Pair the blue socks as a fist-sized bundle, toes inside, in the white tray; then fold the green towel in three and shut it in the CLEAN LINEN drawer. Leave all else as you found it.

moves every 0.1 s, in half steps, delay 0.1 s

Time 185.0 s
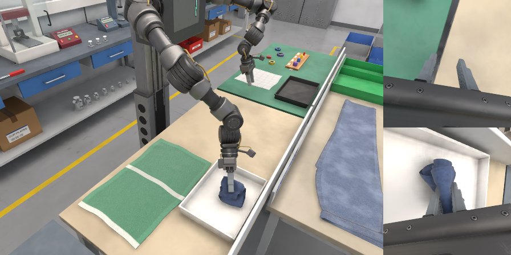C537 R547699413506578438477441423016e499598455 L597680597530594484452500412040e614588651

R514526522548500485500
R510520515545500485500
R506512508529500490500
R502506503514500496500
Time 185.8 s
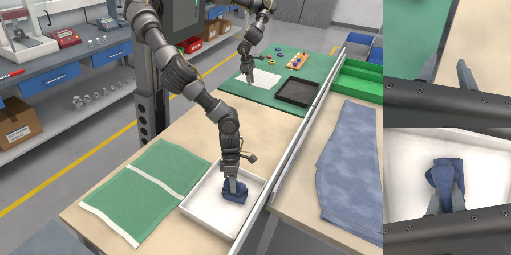C537 R549703416514592463472468410016e494598452 L597680597530594484452500412040e614588651

hold
hold
hold
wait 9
R499506498524498493500
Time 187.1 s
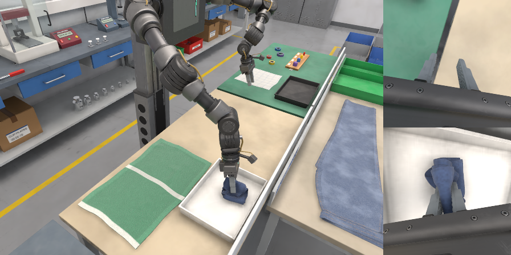C537 R549703416514592463472468410016e493598452 L597680597530594483452500412040e614588651

R498510497546498486500
R494510494555500485500
R492510496553500486500
R494506494541498490514
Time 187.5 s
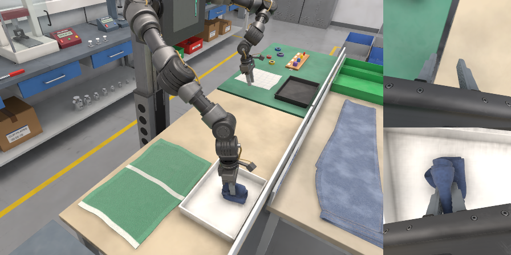C537 R549703415524597495471502404016e493600453 L597680597530594483452500412040e614588651

R496504491
R495504489506500498529
R493502486
R492500484500502500517
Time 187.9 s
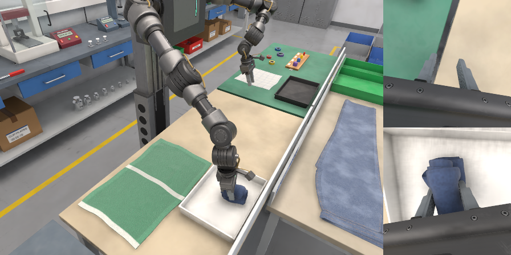C537 R548704413526596504472512405045e498604457 L598681597530594484452500412040e614588651

R494498484
R496494486498500501509
R500488493e496486491
R501476497e483466471
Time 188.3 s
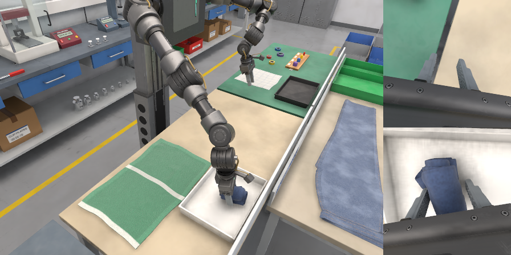C537 R547703410526596503472511405068e499605459 L597680596530594484452500412040e614588651

R498464501e473452456
R499444498e462438446
R499428498e456428445
R486420512e433426439
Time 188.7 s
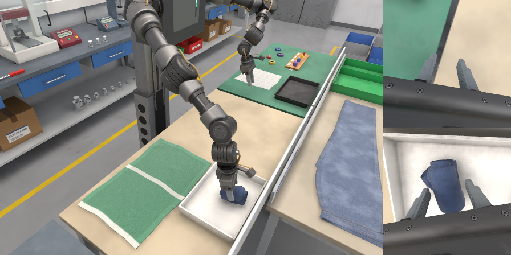C537 R547692410526596503471511405068e492593449 L597680596530594484452500412040e613588652

R464424533503500501500e402432440
R445434551502502503468e391444448
R432452564503508508500
R428474576503514512500
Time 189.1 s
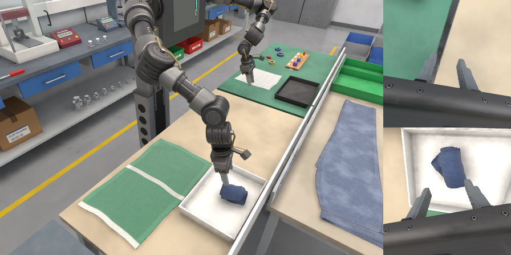C537 R538679419524597503469510406051e471581438 L597680596530594484452500412040e613588652

R427488582503516512500
R429498585504518514500
R429500585504518514500
R427502585503518515500
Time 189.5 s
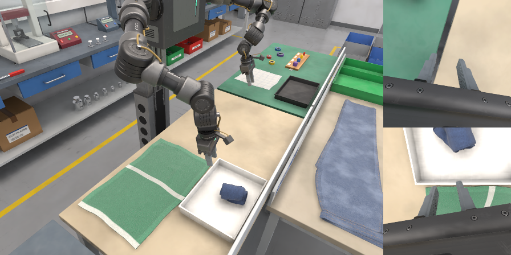C537 R523677436516599502457509410036e458579436 L597680596530594484452500412040e613588652

R427500582502516513500
R428500584502516513500
R428500586502518513500e483498499
R430500583502518513500
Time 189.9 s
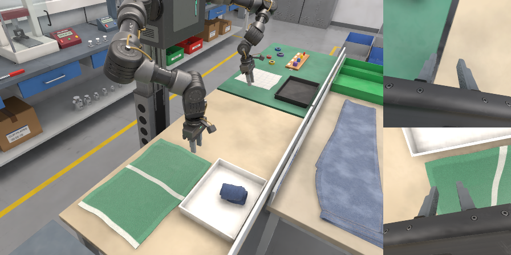C537 R508677452507600501446504416036e452580436 L597680596530594484452500412040e613588652

R430498583502516513500
R444500564501512512500
R470500534
hold
